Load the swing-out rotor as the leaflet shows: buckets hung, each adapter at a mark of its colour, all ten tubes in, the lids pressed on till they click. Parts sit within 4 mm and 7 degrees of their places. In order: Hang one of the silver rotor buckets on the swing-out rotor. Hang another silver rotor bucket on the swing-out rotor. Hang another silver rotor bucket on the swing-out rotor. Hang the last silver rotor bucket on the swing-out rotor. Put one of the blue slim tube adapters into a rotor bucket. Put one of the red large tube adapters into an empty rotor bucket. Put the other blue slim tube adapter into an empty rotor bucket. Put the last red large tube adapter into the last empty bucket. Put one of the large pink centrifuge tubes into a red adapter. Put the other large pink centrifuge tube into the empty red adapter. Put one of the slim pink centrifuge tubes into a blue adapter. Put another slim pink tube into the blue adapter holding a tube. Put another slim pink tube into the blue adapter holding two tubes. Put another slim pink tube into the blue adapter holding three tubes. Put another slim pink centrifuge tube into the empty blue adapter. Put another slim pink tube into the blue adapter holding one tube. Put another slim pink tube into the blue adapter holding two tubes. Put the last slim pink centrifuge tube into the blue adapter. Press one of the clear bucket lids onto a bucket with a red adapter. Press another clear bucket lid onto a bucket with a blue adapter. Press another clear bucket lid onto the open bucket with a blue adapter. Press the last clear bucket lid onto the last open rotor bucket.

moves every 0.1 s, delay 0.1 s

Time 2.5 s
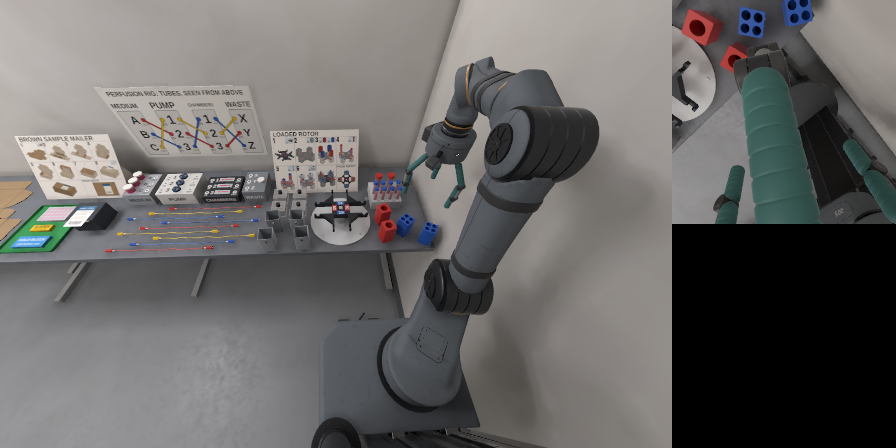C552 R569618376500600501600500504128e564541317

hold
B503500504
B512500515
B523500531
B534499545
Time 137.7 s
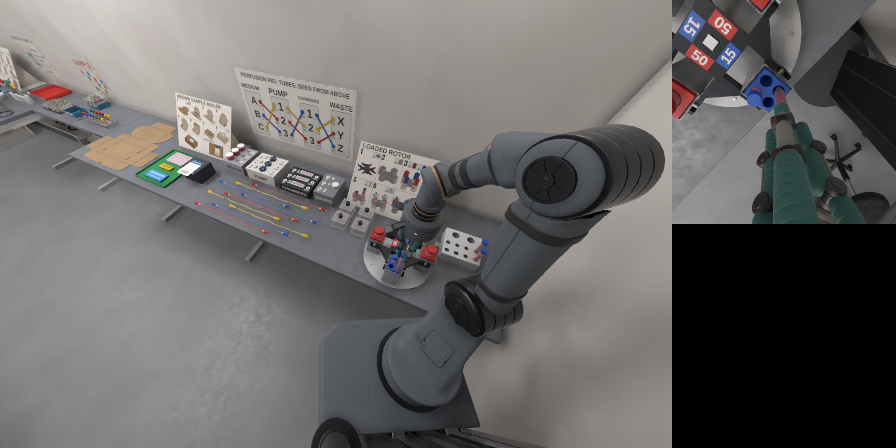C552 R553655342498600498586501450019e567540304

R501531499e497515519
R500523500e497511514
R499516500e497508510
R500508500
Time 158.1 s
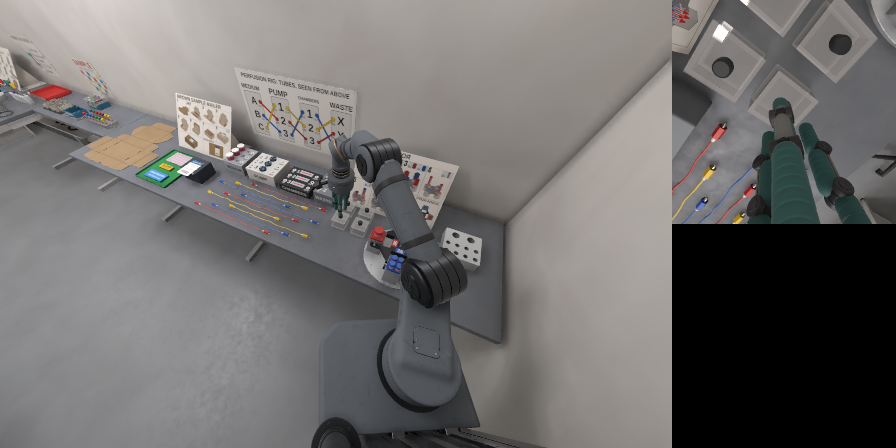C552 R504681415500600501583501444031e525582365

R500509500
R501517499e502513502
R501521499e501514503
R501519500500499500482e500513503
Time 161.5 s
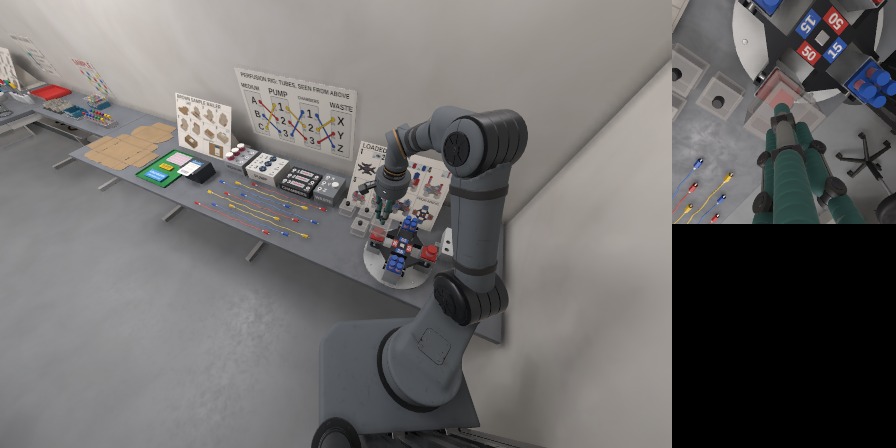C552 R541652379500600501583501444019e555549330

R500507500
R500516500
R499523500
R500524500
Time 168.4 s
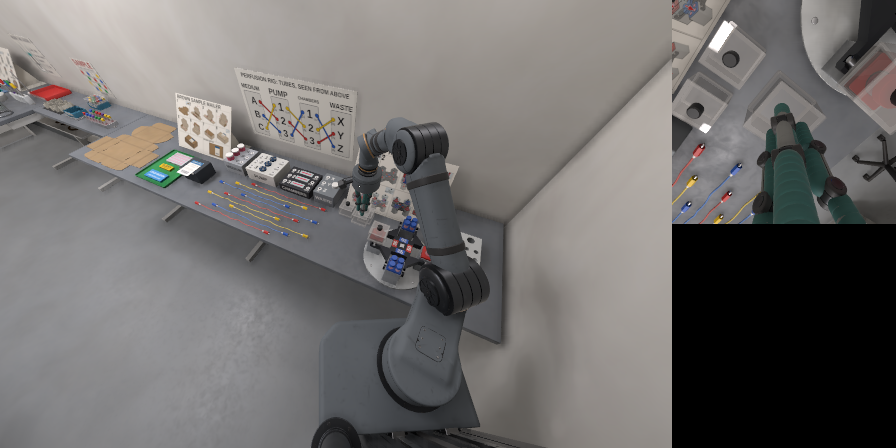C552 R526666404500600502584501445019e542565353

R507460485
R512465475
R517475463
R521485455e523480461
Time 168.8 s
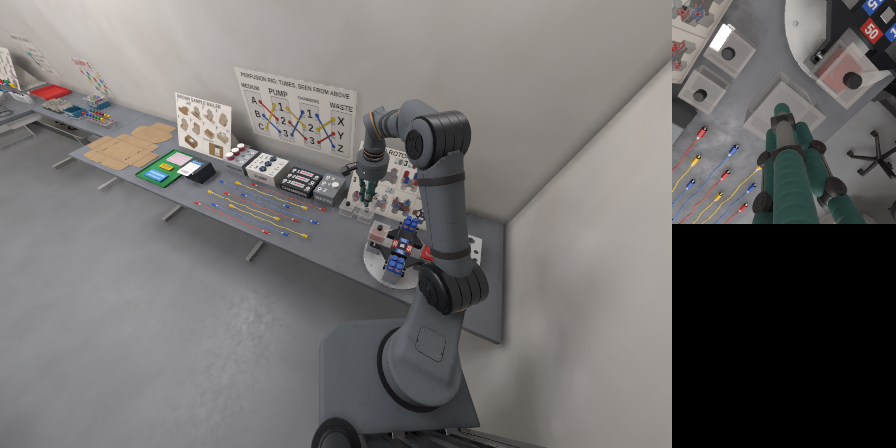C552 R529649397500600502584501445019e546555343

R523493451
R524497450
R523498450
R522498450
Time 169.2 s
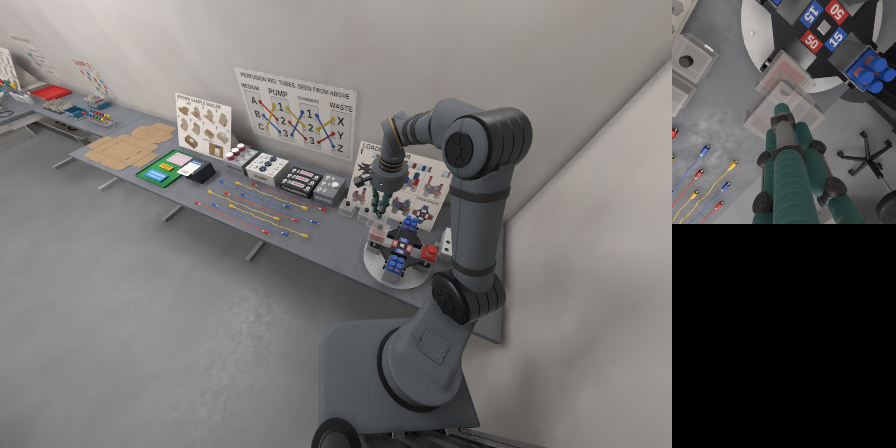C552 R538645377500600503584502445019e555546325

R523499450
R523500451
R520506457499500500500
R515514466
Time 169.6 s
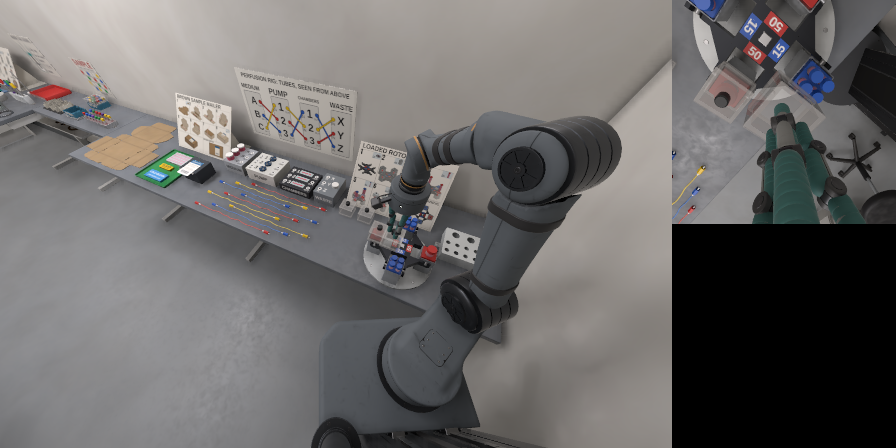C552 R548644356500600503584502445019e564541306

R510520479
R504520491
R501513497
hold
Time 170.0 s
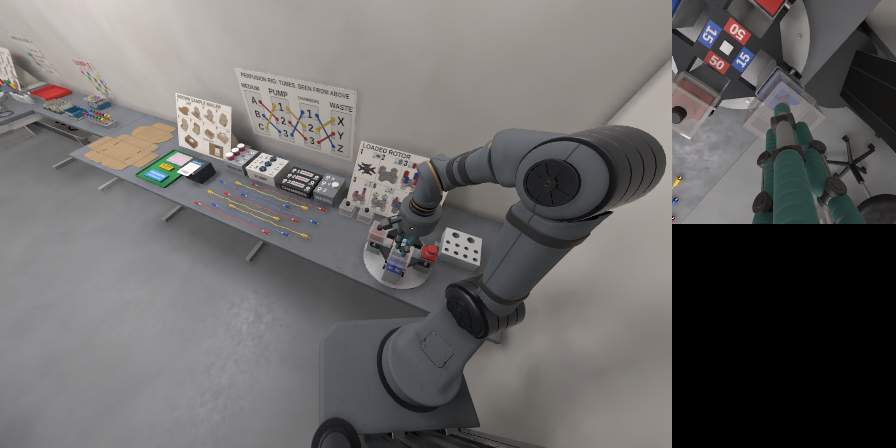C552 R552652346500600502584501445019e567540302

hold
hold
R499502502500499500500
R499506502500498500500
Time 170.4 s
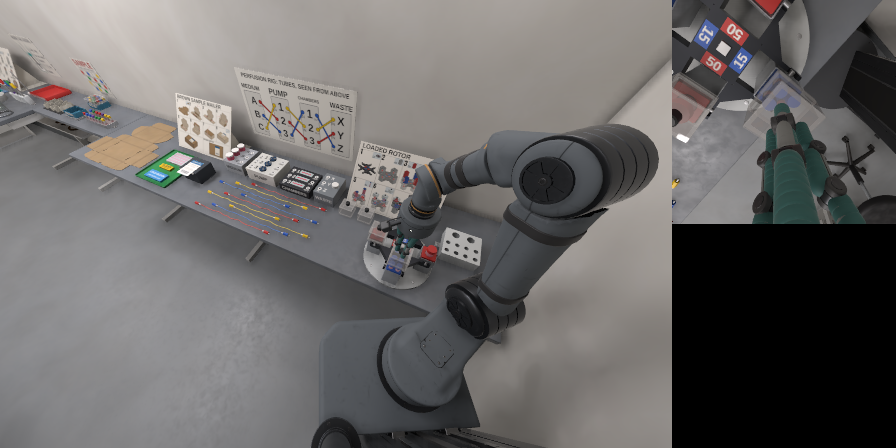C552 R552653346500600502584501445019e567540303

R499515501
R499523500
R500523500500500501500
R500519500e499508512
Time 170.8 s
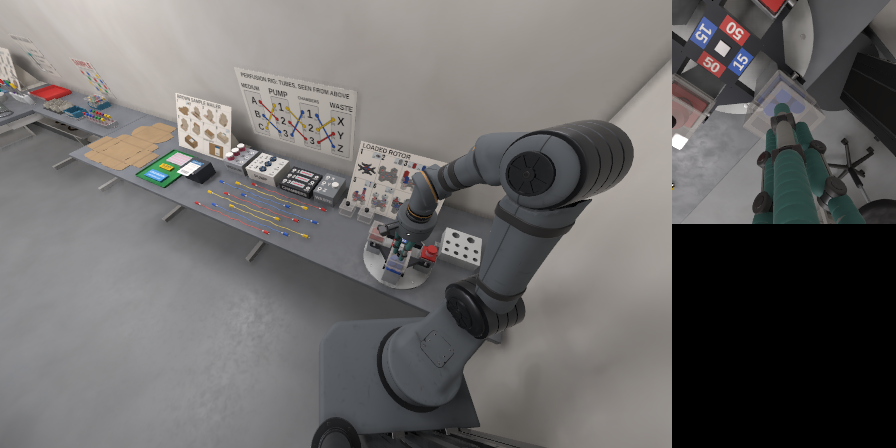C552 R552659346500600502585501447019e565542308

R500516500e499509510
R500514499e498507509
R500515499500500500504e497508510
R500518499e496507511
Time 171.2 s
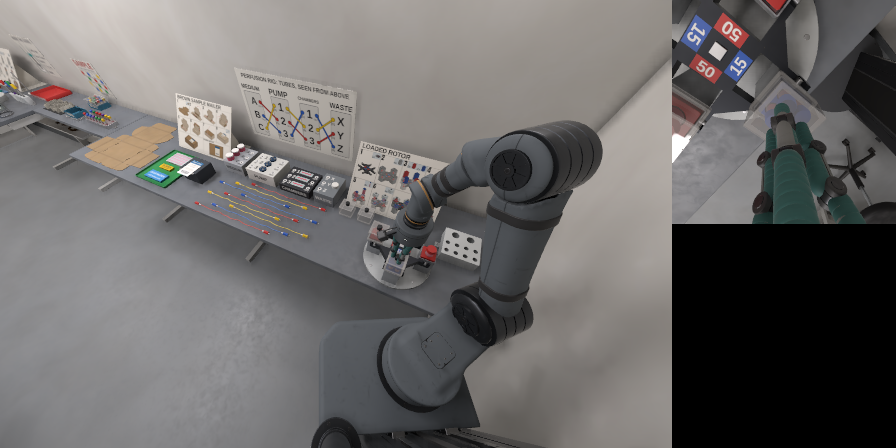C551 R552665347499600502585502447019e564545313

R500514501e497507508
hold
R500501502
hold
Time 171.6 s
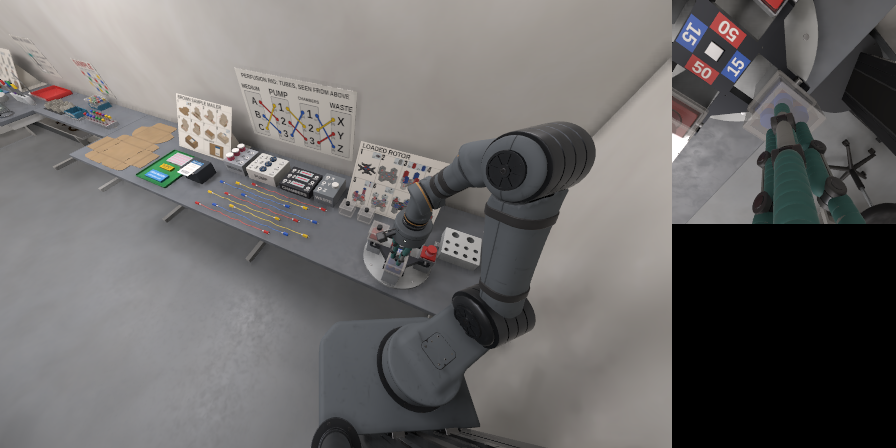C551 R552666347500600501584501446019e564545314

R500502502500500500500
hold
hold
hold
